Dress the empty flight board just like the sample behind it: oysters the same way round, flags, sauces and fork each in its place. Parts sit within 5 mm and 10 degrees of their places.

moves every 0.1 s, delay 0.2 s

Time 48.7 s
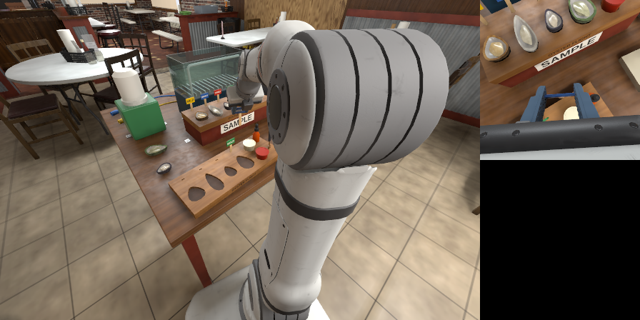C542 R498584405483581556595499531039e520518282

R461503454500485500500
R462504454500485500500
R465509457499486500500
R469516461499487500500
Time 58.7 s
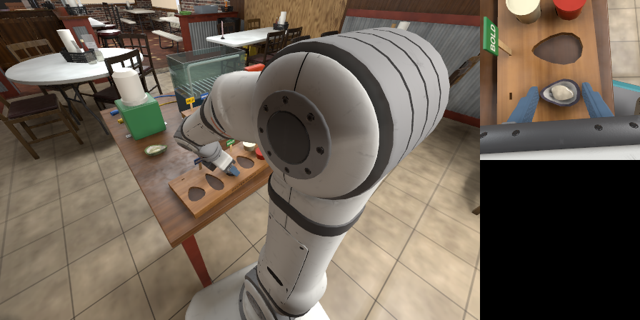C542 R492617364536586535570501428068e518518279

hold
hold
hold
hold
R500490501
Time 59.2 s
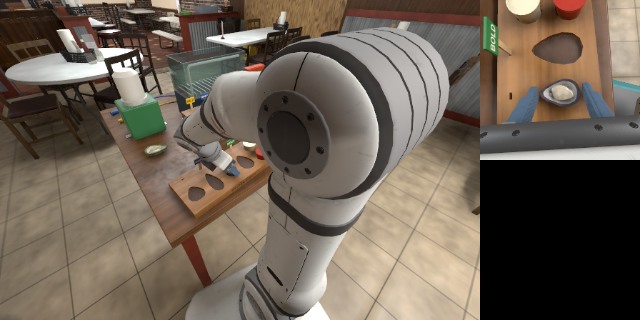C542 R492617364536586535569501428064e518518279

R501478502
R504467508
R508462517
R514467530
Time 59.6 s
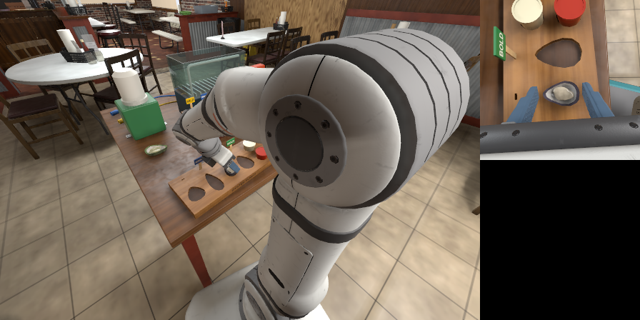C542 R492611365536586535570501428064e519518277

R520476540501501499500
R523487547
R524493550501501499500
R526498551
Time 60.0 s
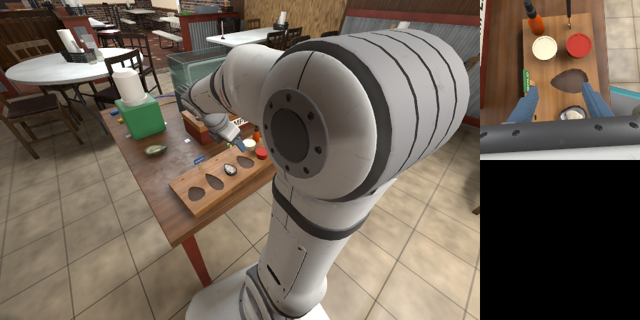C542 R500598381537586535569501428064e518518281

R526499551501501499500
R527499550501502499500
R527499551
R528500550501501499500
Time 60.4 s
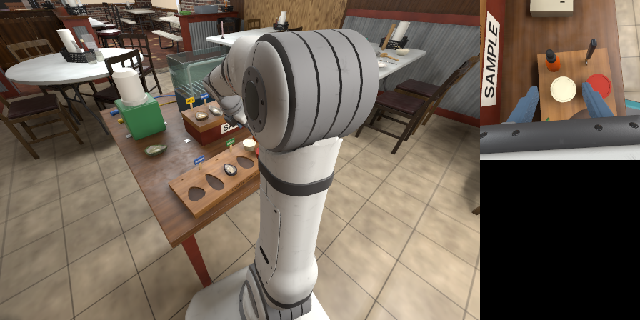C542 R510597399538586535568500426064e515519292

R529499549502501499500
R530499549502501499500
R532499548501501499500
R533500547501501499500
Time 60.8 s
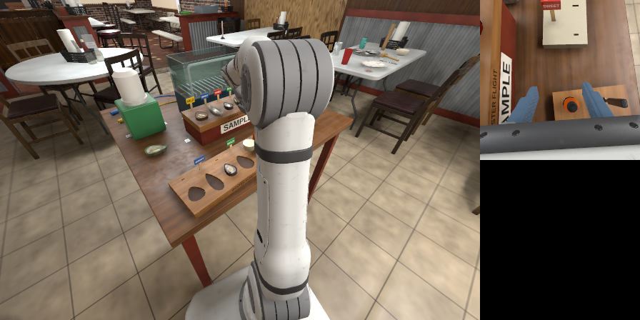C542 R522597420539585535566501425064e515523308

R535499545501502498500
R537499544
R539499542502502499500
R544498537502502499500
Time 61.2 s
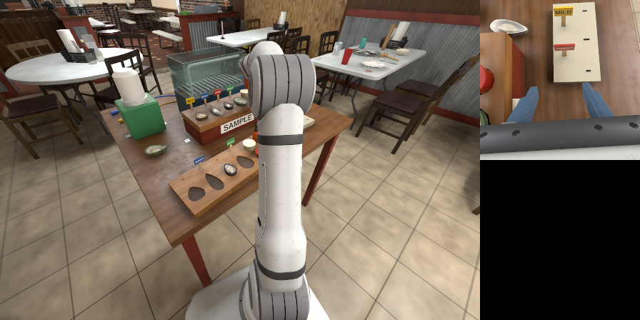C542 R536596439542584534564500423064e517531325

R546498532502502498500
R547500527
R543503522501502498500
R533506516
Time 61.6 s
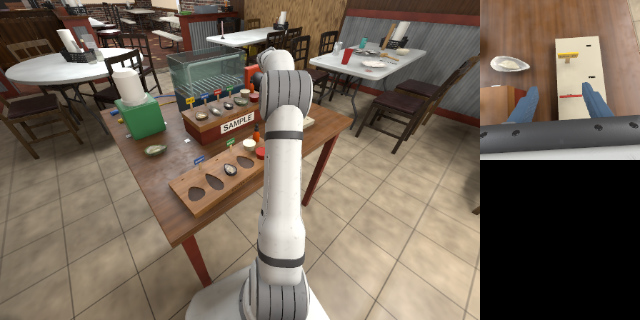C542 R557596455544583535562500422064e525543342

R520509510501501499500
R509505505
R503501501
R500500500
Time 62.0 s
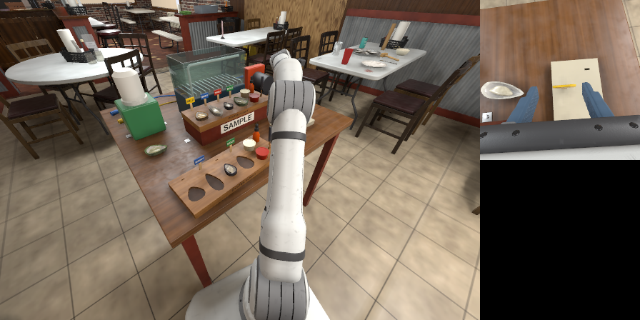C542 R567599460545582535561500421064e529549347

hold
R500501499
R502506498502500498500
R504511498503500496500
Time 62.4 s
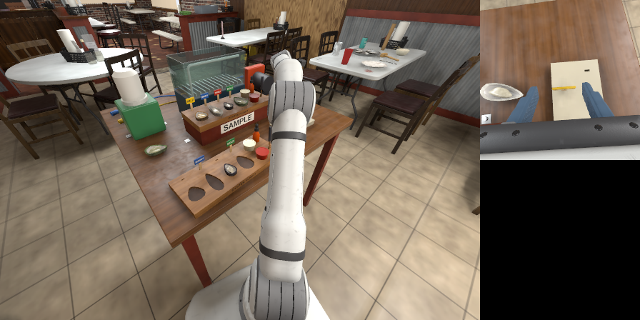C542 R567599460546582535561500421064e530549347

R505515499503500496500
R506517501502500497488
R506515502
R505512502
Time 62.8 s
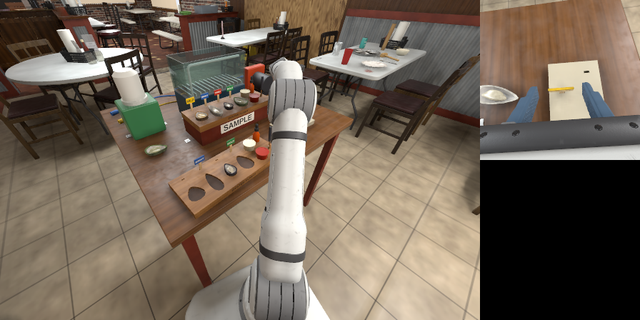C542 R569604460549579538561500421064e529547345

R503508502
R502505501
hold
hold
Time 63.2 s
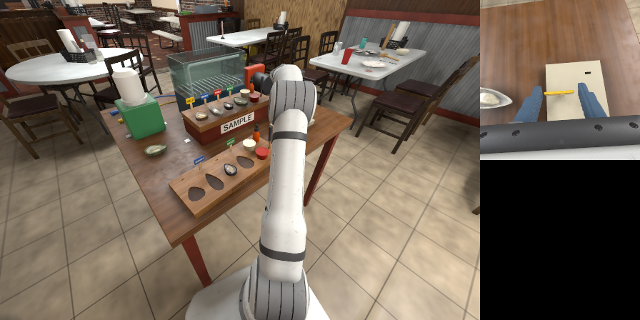C542 R570608460550578538561500421052e530548347

R500500500501500500485
hold
hold
hold
hold
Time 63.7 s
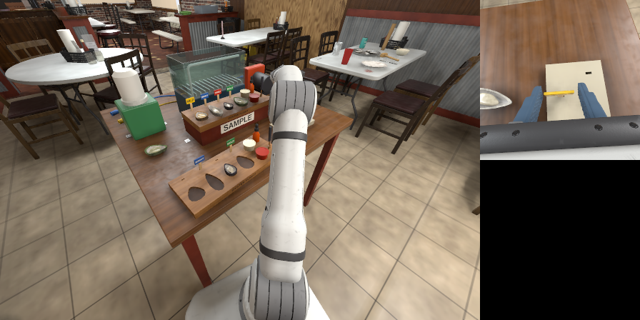C542 R570609461550578539561500421047e530548347

hold
R500499500500500500497
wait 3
R500493500
R500486500
R500480500
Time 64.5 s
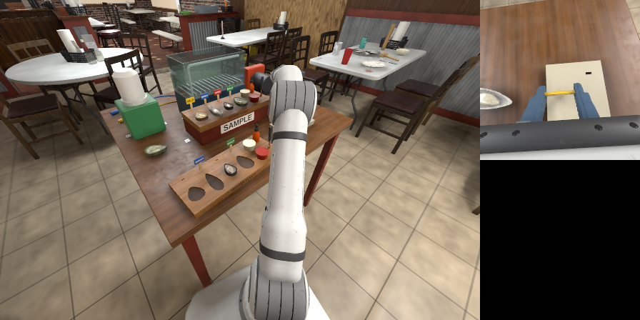C542 R570608461550578539561500421039e530548347

R500478499
R498470498
R495462495500498500500
R488457490500495500500
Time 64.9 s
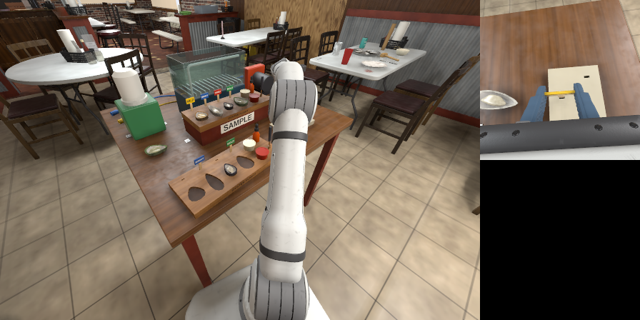C542 R570600460550578538561500421039e530547345

R481458483499492500500
R472465476499489500500
R465475470499486500500
R460484466500484501500
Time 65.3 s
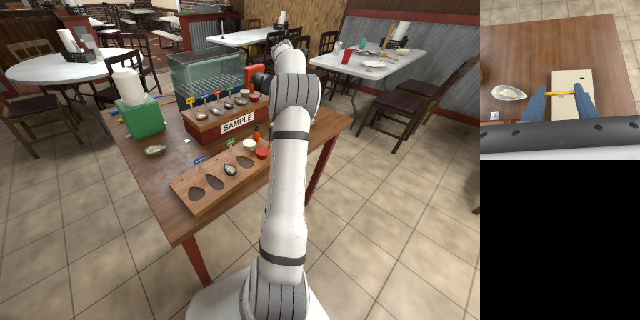C542 R566585457547578541566500425039e528541340

R458491464500483501500
R457497463499482501500
R457500462499482501500
R456500462499483501500
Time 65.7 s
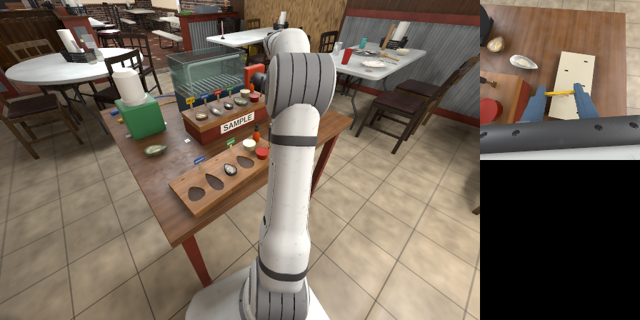C542 R548577441535578552583500444039e523526315

R456499462499483501500
R456500462498482501500
R457500461498482501500
R456500461499482500500
